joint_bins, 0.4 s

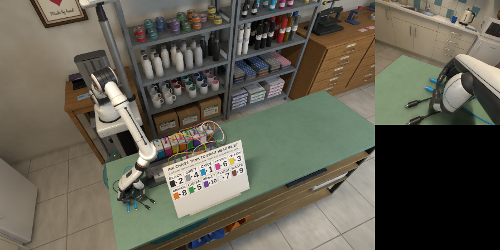R joints -18 41 102 -78 63 145, 680 15 883, 35 -7 -93, -4 -100 6, 10, tips 24 45 155, 25 89 157, 9 61 105, -14 57 94, -30 55 84. Torso joints 584. Base. Camera 1255 184 1960, -66 20 -73, 36 93 -7

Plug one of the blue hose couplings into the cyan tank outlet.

129 144 116 121 127 131 9 128 129 127 129 125 127 128 128 128 128 128 128 128 128 127 128 128 128 128
